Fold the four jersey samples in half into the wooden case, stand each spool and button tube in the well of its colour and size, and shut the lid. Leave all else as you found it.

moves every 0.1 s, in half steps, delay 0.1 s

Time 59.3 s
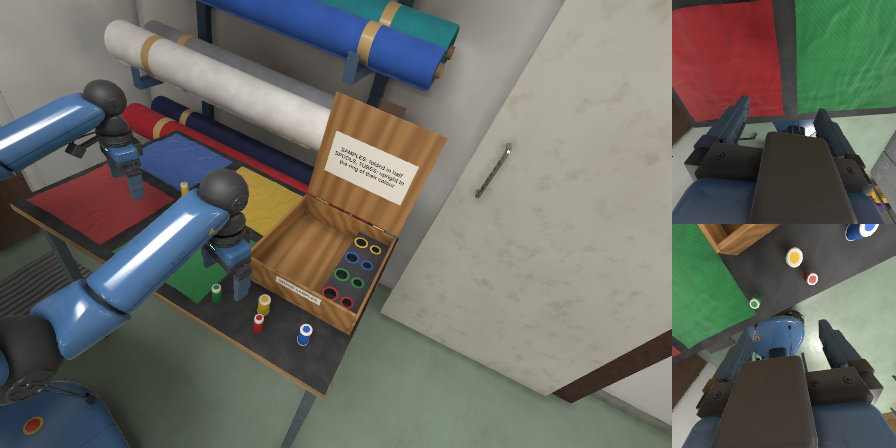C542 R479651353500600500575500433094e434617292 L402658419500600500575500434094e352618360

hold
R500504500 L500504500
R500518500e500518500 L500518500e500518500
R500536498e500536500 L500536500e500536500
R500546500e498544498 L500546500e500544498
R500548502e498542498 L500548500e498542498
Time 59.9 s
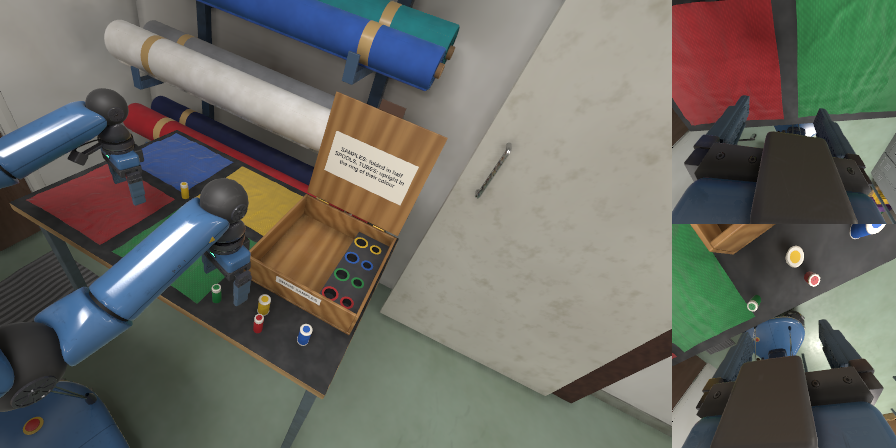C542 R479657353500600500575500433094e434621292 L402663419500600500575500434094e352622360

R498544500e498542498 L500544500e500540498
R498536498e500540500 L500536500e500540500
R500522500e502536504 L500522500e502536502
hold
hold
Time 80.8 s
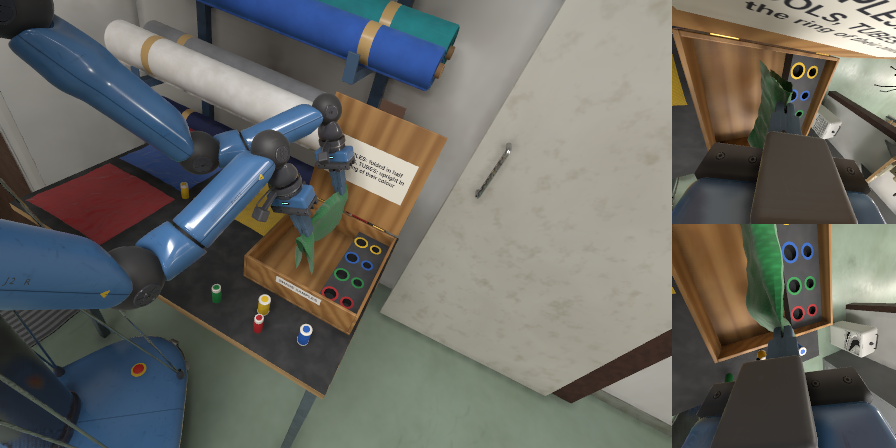C542 R519642388545589502583459462002e450621327 L540642434537591483583459461002e450617412

hold
hold
hold
hold
hold
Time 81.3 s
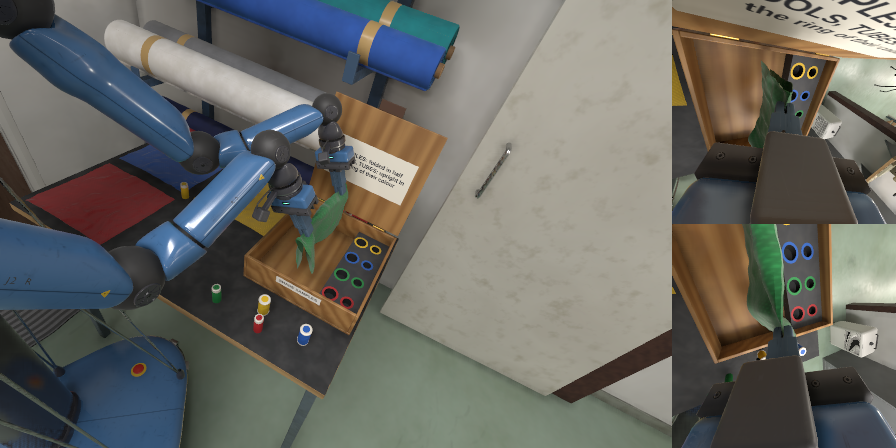C542 R519643388545589502583459462002e450621327 L540643434537591483583459461002e450617412

hold
hold
hold
hold
hold
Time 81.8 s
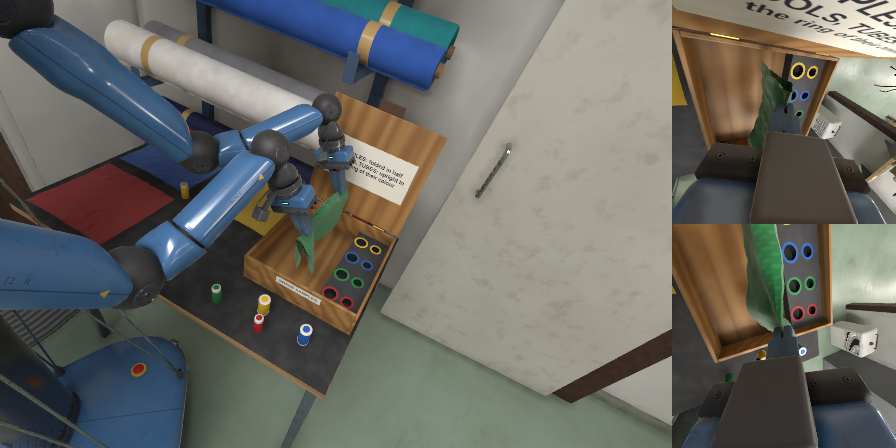C542 R519642388545589502583459462002e450621327 L540642434537591483583459461002e450617412

hold
R504500498 L504500498
R511504495498502500500 L511504495
R523508491494504503500 L523508491
R532510486493504505500 L530510486
R538512483491504505500 L538512483
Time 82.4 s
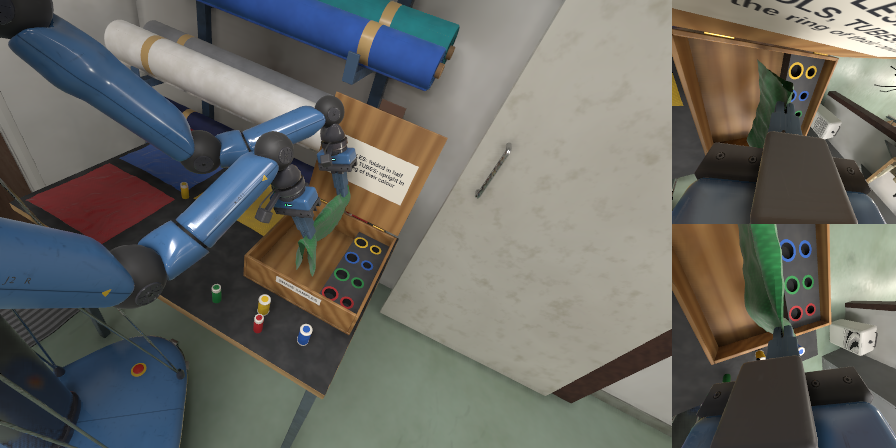C542 R521643387544590500583459461002e451619327 L543643433537591483583459461002e452615412

R542514483488506503500 L544514482
R544514482488506503500 L544514482
R540518483491504505500 L540518483
R532524484493504505500 L532524486
R523528489495504505500 L523528489
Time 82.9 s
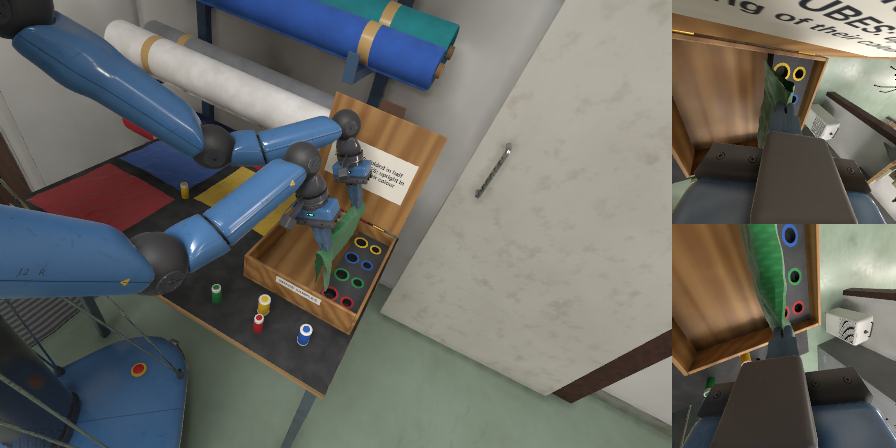C542 R533648382539591489583460462002e459613330 L554648428537591483583459461002e459609410

R511532495495504505500 L513532494502500502500
R504534499 L504534498
R494536503498500502500 L494534501500500502500
R488532503500500502500 L486534504500500502500
R483528506500502502500 L483528508502500502500
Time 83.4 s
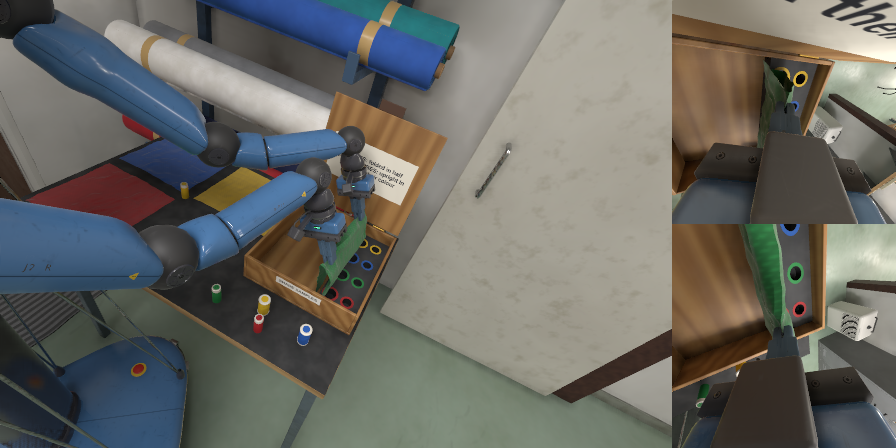C542 R536657381535592484584461461002e462610331 L557657426535592483583461461002e461607410

R479526509502500504500 L479524511
R475522511 L475522511500502502500
R471520512500500502500 L473520511501500504500
R471516514500500502500 L471518514
R471516514 L471516514502500502500
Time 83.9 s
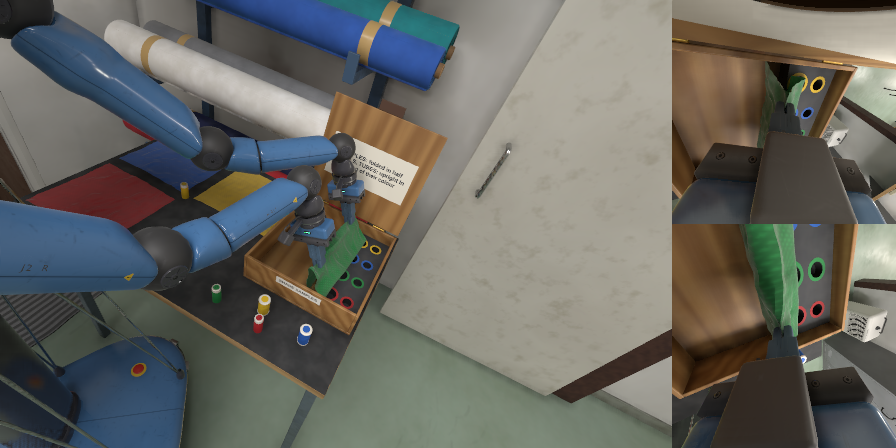C542 R530664384533593485584463461002e459612331 L552664429533593484584463460002e457611410

R471516514502500504500 L471516512502502504500
R471518512 L471516512
R471518512502500504500 L471518514501500504500
R471518512502500504500 L471518514
R471518514502500504500 L471518512502500504500
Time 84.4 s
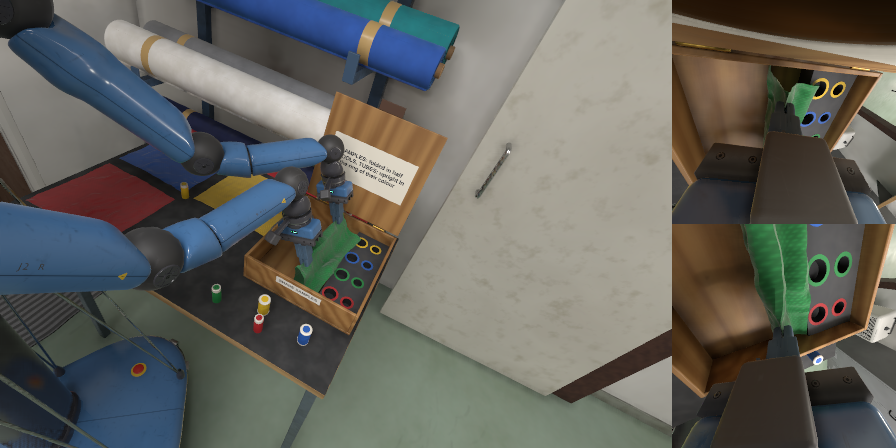C542 R522669387531594486585466460002e456614332 L544669433531594485585466460002e452616410

R471518514501500504500 L471520512503500506500
R473520511501500506500 L475522511503500506500
R475522511503500506500 L475524511503500506500
R477524511505500505500 L475524511503500506500
R477524509503500508500 L477522511503500506500
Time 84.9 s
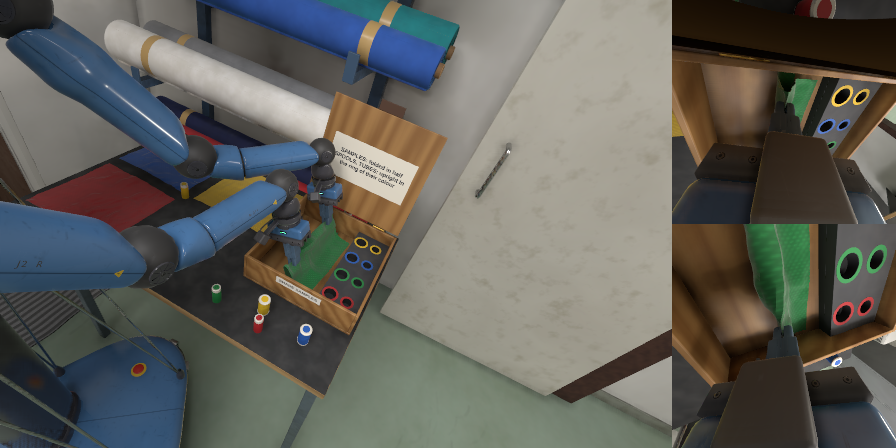C542 R515675391527596488587471460002e453614333 L536675436526596487586471459002e448619411

R479524509503500508500 L479524509503500508500
R481524508503500506500 L481524508503500508500
R483524506503500508500 L483524508505500505500
R485522506505500507500 L485524506505500505500
R485522506505500505500 L485522506503500508500
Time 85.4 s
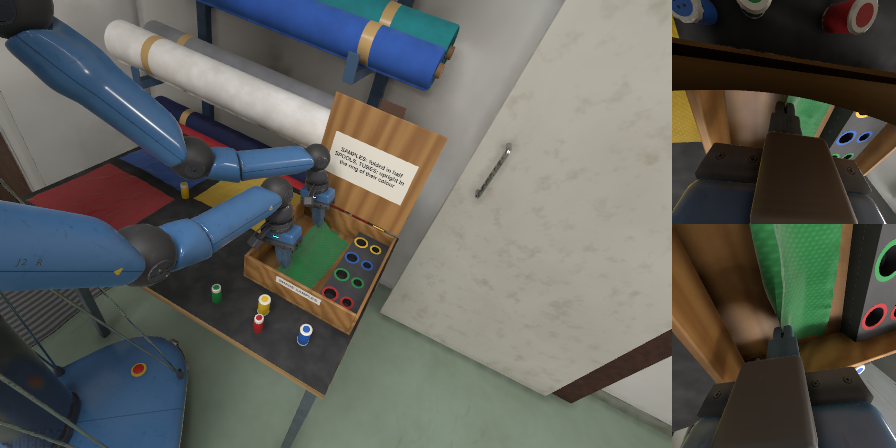C542 R509682394520597490588478459002e453614334 L531682439521597490588477458002e446620411

R487520506503500506500 L487518506503500508500
R489516505503500506500 L489516505503500506500
R491514505503500506500 L492514503502500504500
R494510503 L494510503
R498504500 L496506501500500502500
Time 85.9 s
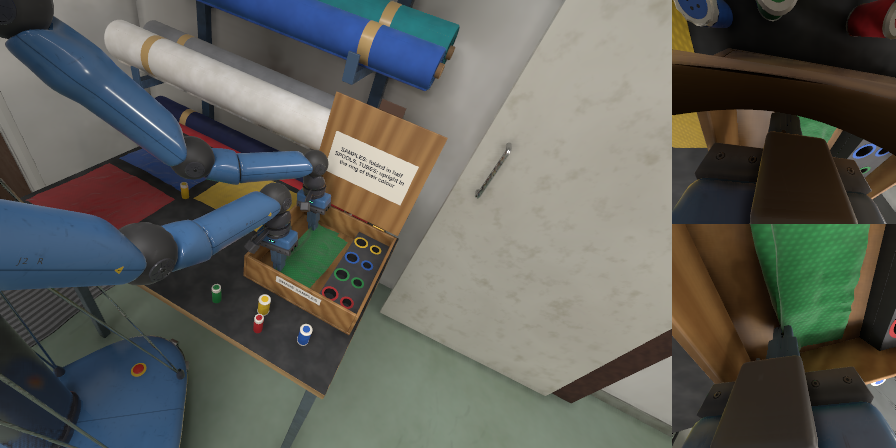C542 R506688395515599493589484458002e453614334 L527688441515599493589483458002e447620411

R498502500
hold
hold
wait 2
R494498501 L494498503 B502500499
R488500503 L486500504 B504499498
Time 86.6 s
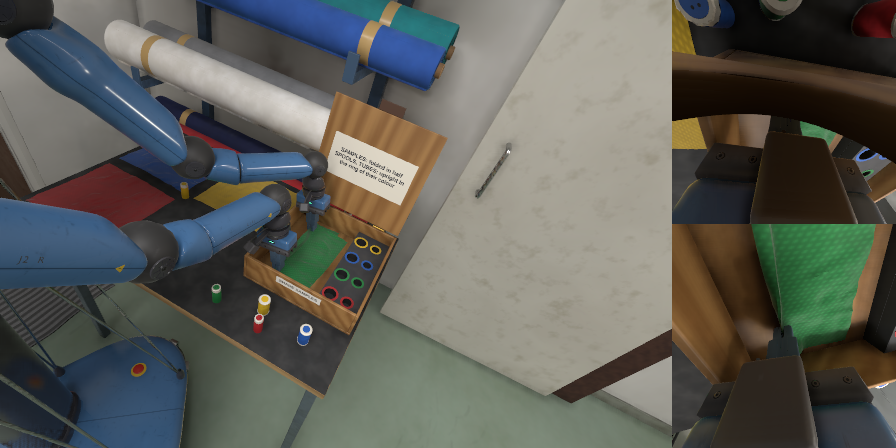C542 R505688395515599493590484458002e453613334 L527688441514599493589484458002e447620411

R483500506 L481500506500498500500 B507498497
R479500507500498502500 L475500509 B509497497
R473500507 L471500510 B512496496
R469500510500498500500 L467502510500498502500 B513496495
R469500510500498500500 L465500512 B513496494
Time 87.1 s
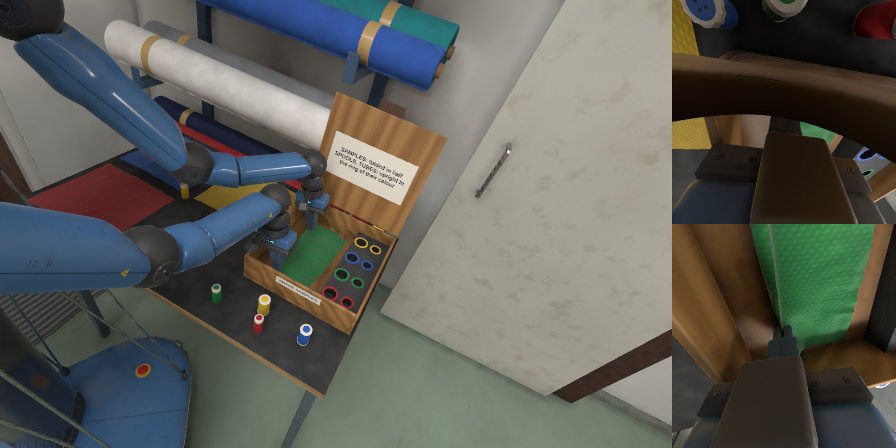C542 R505688396514599494589484458002e455615333 L527688441515599493589484457002e447624409

R469500510500498500500 L465500512500498500500 B513497494
R469500510 L465500510500498500500 B513497495
R471500510500498500500 L469498510500498500500 B511497496
R477500507 L475500509500498500500 B509497496
R482500504 L481500506 B507498497
